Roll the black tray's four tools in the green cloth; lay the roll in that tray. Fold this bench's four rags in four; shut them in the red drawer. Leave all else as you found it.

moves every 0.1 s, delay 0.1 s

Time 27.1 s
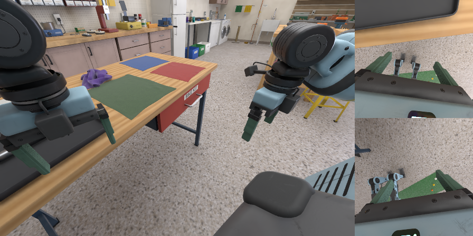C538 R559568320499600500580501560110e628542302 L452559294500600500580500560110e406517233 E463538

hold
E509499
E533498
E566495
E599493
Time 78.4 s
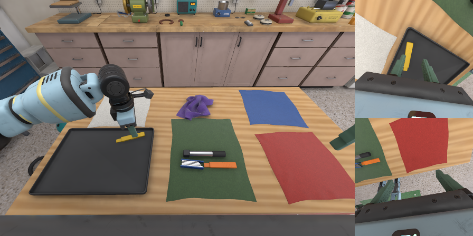C548 R603568287500600500600500500110e647537228 L458607328501600500530499405043e392559288 E500549

L489511502500499500500
L492511501
L495509501500499500500
hold
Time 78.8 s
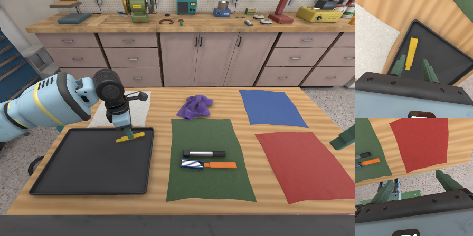C548 R603568287500600500600500500110e647536228 L454611329501600500531499405043e390560286 E500549

hold
L500500500
hold
L500501500500500500497
L500503500
L500507501500500501500
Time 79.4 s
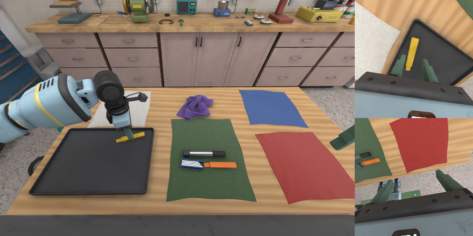C548 R603568287500600500600500500110e647536228 L454612329501600500531499405040e390561286 E500549

L499510501
L499513502500501501496
L499513502
L500513502
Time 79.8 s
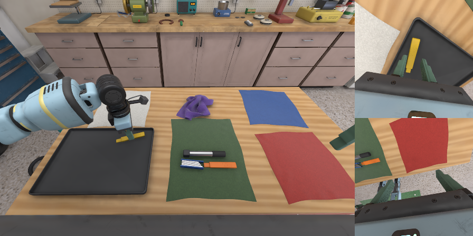C548 R603568287500600500600500500110e647536228 L454616330500600500531500405036e390563286 E500549

L500510502
L500508501
hold
L500501500
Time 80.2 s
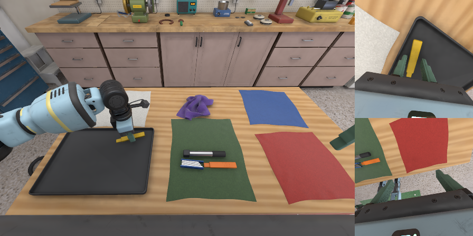C548 R603568287500600500600500500110e647536228 L454620330500600500531500405036e391565286 E500549

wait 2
L500501500
L500502500
L500504500
L500504500
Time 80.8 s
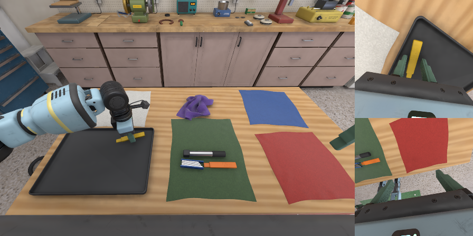C548 R603568287500600500600500500110e647536228 L454621330500600500531500405036e391565286 E500549

L500504500
L500504500
L500504500
L500504500
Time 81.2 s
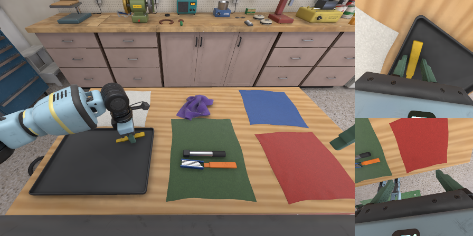C548 R603568287500600500600500500110e647536228 L454623330500600500531500405036e391566285 E500549

L500500500
hold
hold
hold
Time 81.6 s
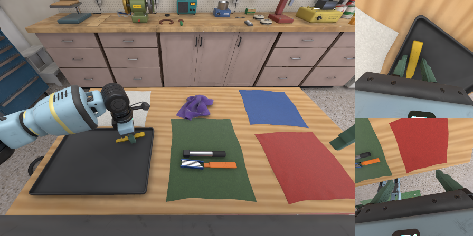C548 R603568287500600500600500500110e647536228 L454623330500600500531500405036e391566285 E500549

hold
hold
L500500500500500500464
hold
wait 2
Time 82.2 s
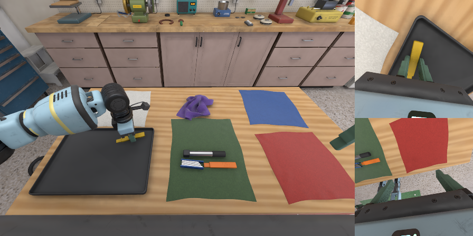C548 R603568287500600500600500500110e647536228 L454623330500600500531500405021e391566285 E500549

hold
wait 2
L500494500
L501488500
L502482500
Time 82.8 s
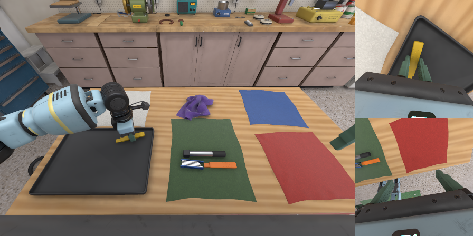C548 R603568287500600500600500500110e647536228 L454619330500600500531500405021e391565286 E500549

L503479499
L503479498
L504483498500500501500
L507487498500501501500
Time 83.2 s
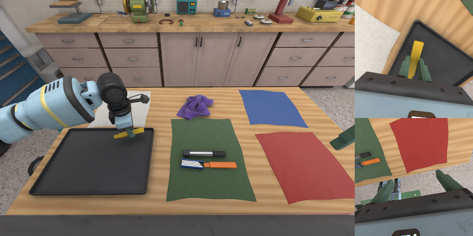C548 R603568287500600500600500500110e647536228 L455612330500600500531500405021e391561287 E500549

L512491496
L520494493500502500500
L529495490500504500500
L537495488500506500500
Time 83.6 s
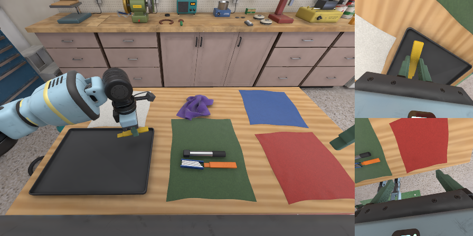C548 R603568287500600500600500500110e647536228 L466608326499600500526500403021e396561290 E500549

L544495486500506500500e529498516
L548497485500506499500
L551497483500507499500
L550498483500507500500
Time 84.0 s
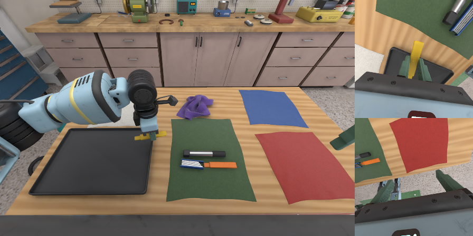C548 R603568287500600500600500500110e647536228 L484607320500600500518500402021e411561297 E500549

L548498484500506500500
L546499485500505500500
L544500485500505499500
L546502484500505499500e541499505
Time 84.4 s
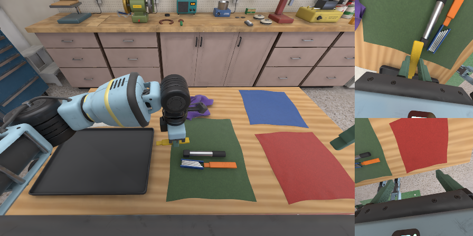C548 R603568287500600500600500500110e647536228 L504607313499600500509500400021e429562301 E500549

L547503483500504500500e544498502
L548503483500504500500e546499499
L548504483500505499500
L543506484500504499500
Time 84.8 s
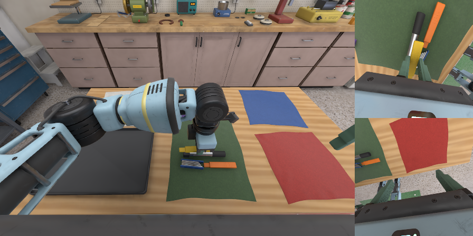C548 R603568287500600500600500500110e647536228 L527609305500600500502500400021e448562301 E500549

L538506486501503500500
L530506490501502500500
L522507494
L514509497
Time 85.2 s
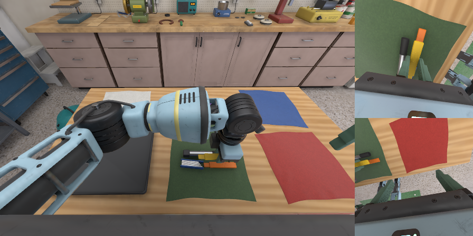C548 R602568287500600500600500500110e647536228 L538611302499600501499501400021e461563298 E500549

L509510498
L507512499
L506512498
L504511499
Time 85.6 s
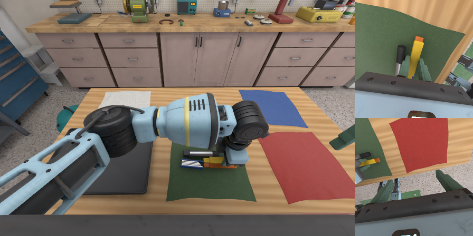C548 R603568287500600500600500500110e647537228 L542617301499600501499501400021e465565296 E500549

L502509500
L501505500
hold
hold
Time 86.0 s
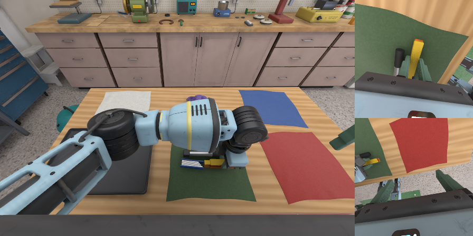C548 R603568287500600500600500500110e647537228 L542619301500600501499501400021e465566296 E500549

hold
L500501500
L500503500
L500504500
L500504500
L500504500
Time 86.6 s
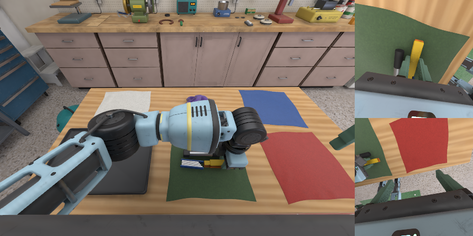C548 R603568287500600500600500500110e647537228 L542620301500600501499501400021e465567295 E500549

L500504500
L500503500
L500503500
L500504500
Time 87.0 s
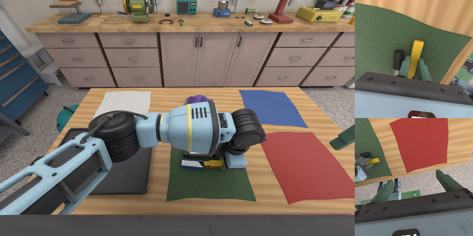C548 R603568287500600500600500500110e647537228 L542622301499600501499501400021e465568295 E500549

L500504500
L500500500
hold
hold
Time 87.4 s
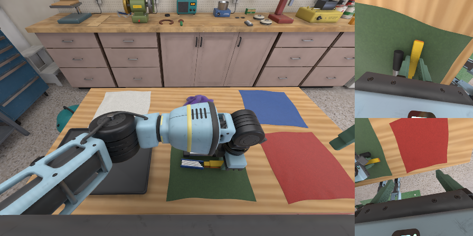C548 R603568287500600500600500500110e647537228 L542622301500600501499501400021e465568295 E500549

hold
hold
hold
L500500500500500500510
L500500500500500500508
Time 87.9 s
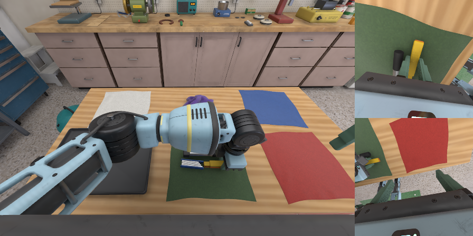C548 R603568287500600500600500500110e647537228 L542622301500600501499501400021e465568295 E500549

hold
hold
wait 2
R499503500500497500496 L500497500
R497506500500493500489 L500493500
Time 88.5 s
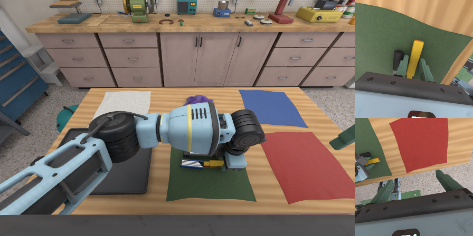C548 R602568287500600501600500500110e647537228 L542622301500600501499501400029e465568295 E500549

R495509500500490500500 L500489500
R493510500500488500491 L499488499
R490512500500485500500 L499487499
R489514500500484500492 L499486500
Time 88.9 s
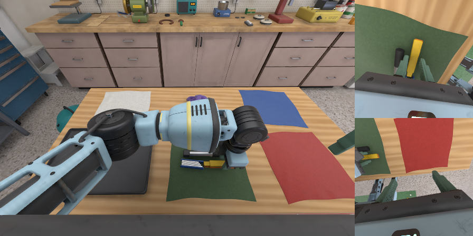C548 R600572287500600501599500516090e647536229 L542617301500600501499501400029e465565296 E500549

R488515500500484500500 L499487500
R487515500500483500493 L498489499
R485514500500484500500 L497491499
R484513500500484500492 L494493498500501500503
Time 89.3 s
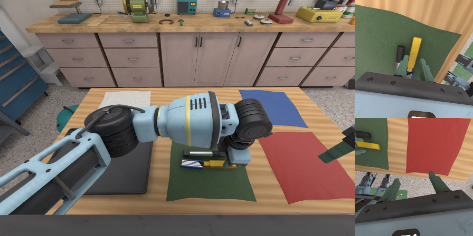C548 R594579287500600500592500540075e646534231 L541612300500600501499501400029e464563297 E500549

R480515500500484500500 L487494495
R476515500500484500491 L480494493499500500503
R472516500500483500500 L474495492
R469516500500483500493 L470495491500500500503
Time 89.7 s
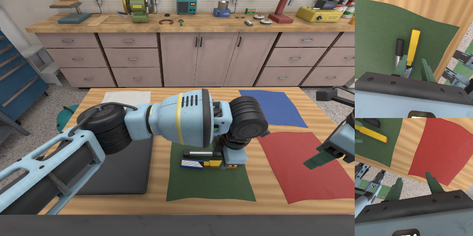C548 R585585287500600500579500561058e643526238 L535609298500600500499500400035e457564299 E500549

R467516500500483500500e486479531 L466496489
R466516500500483500495 L463496488e466498505
R466516500500483500500 L462498488e464489506
R466515500501483500500 L462498489e464487505
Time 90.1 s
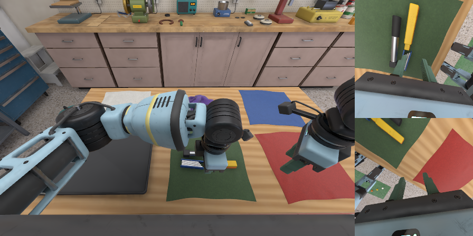C548 R571592286500600500561500579046e635517254 L520607293500600501499501400038e442563301 E500549

R466515498501483501500 L464499489e465494501
R466515498500483501497 L464500490
R465515498500484500500 L462501490
R462516497500483500500e463497540 L459502490
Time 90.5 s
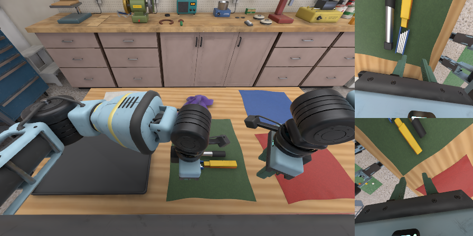C548 R557599286500600500539500592043e622512270 L504607289500600501499501400038e426562301 E500549

R460516495500483500500e467509539 L457503490
R461516494500484501497e470521536 L457503490499500500500
R464515494499485501500e471524532 L460504490
R468511495500487500500 L465503492
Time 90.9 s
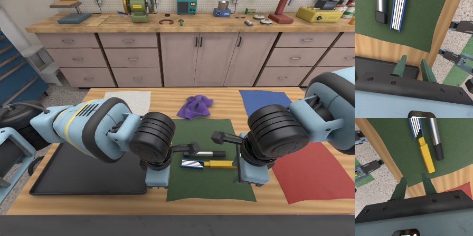C548 R541605283500600500516500599040e608518285 L486608284500600500499500400038e408562295 E500549

R474509496500489500500e483533521 L471503493
R481507496500492500500e497550515 L478502495
R492505498e503537507 L490501498
L498500500
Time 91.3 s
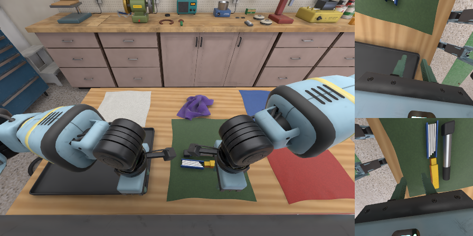C548 R531609282500600500501500600040e603533292 L474609282500600500499500400038e398563291 E500549

hold
hold
hold
B499496500
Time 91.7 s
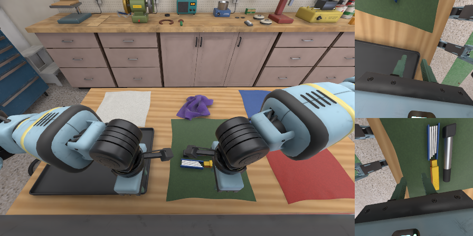C548 R531609282500600500501500600040e603533293 L474609282500600500499500400038e398563291 E500549

L500500500 B499489500
B498480499
B497474499
B496470499
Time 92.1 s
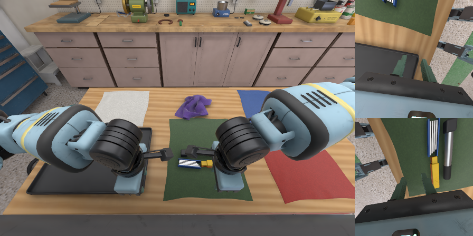C548 R531609282501600500501500600040e605533292 L474609282500600500499500400038e400563291 E500549

B495468499
B495469499
B496472499
B497478499
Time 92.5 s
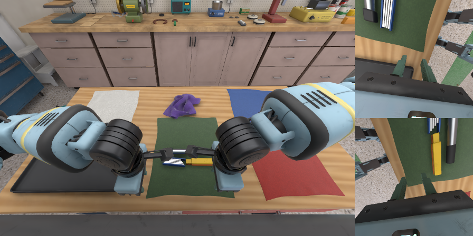C548 R530609282500600500501500600040e603533293 L474609282500600500499500400038e398563291 E500549

B498484499
B499492500
hold
hold
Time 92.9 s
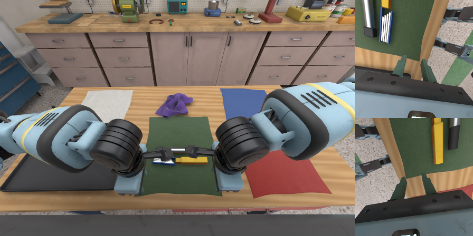C548 R530609282500600500501500600040e603533293 L474609282500600500499500400038e398563291 E500549

hold
hold
hold
hold
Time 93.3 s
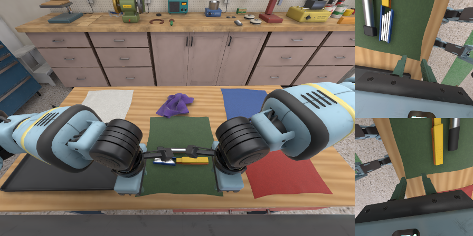C548 R531609282500600500501500600040e603533292 L474609282500600500499500400038e398563291 E500549

R501500501
R503500502500500499500
R506499503501501498500
R509499505502502498500
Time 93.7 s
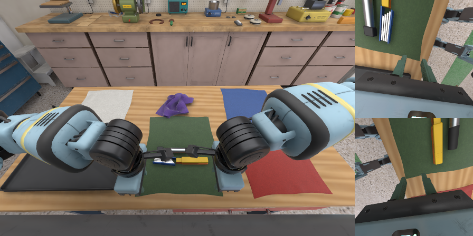C548 R531609282501600500501500600040e604532292 L474609282500600500499500400038e398563291 E500549

R513499507502502497500e507491495
R516498508502502496500e507488494
R519497510503503496500e509486492
R522497510503504495500e509487492
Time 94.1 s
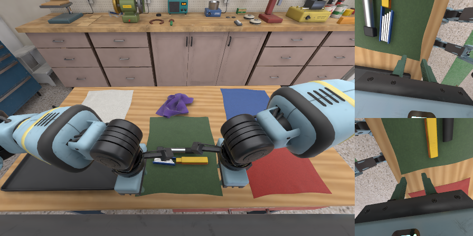C548 R538609286507600504505496600040e607529290 L474610282500600500499500400038e398563291 E500549

R525496511503505494500e509485491
R528494512503505494500e511485488
R530492513504505494500e514483486
R533492512504506494500e515483483
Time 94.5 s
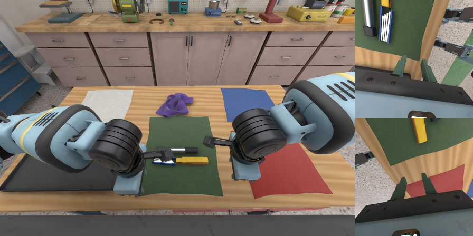C548 R548606290514599507511491599040e612521284 L474609282500600500499500400038e398562291 E500549

R536491510504507494500e514483481
R537490509504508493500e516482480
R538489508503509493500e516485479
R539488507503509494500e517486476
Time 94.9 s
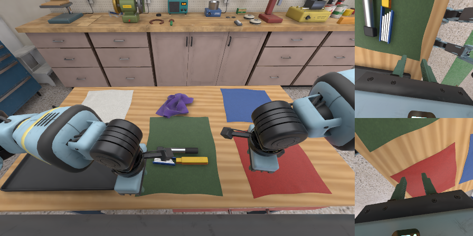C548 R564603295524596511521484597040e619515275 L474610282500600500499500400038e398563291 E500549

R540487504503509495500e517487473
R540487501503510495500e517489472
R539488499503510496500e517490470
R537489497503510497500e517492469
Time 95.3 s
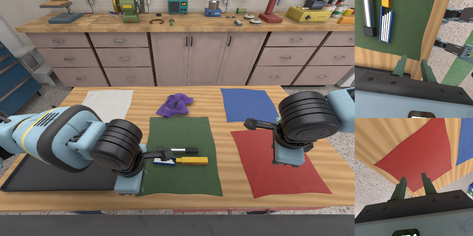C548 R581597296532594511533478592040e627510263 L474609282500600500499500400038e398563291 E500549

R536490494502510498500e517496468
R534492491501510499500e517500468
R530494489501510500500e516503468
R527496488501510501500e516506468
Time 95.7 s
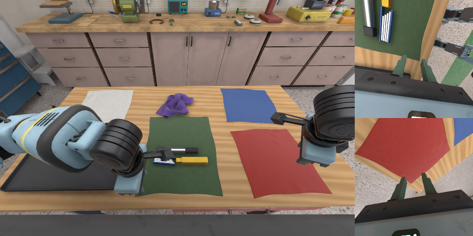C548 R597594293535593508547475584040e635510248 L474609282500600500499500400038e398563291 E500549

R523499487500509502500e515510470
R519501486500509503500e514514472
R515505486500508505500e512516473
R510507487500506506500
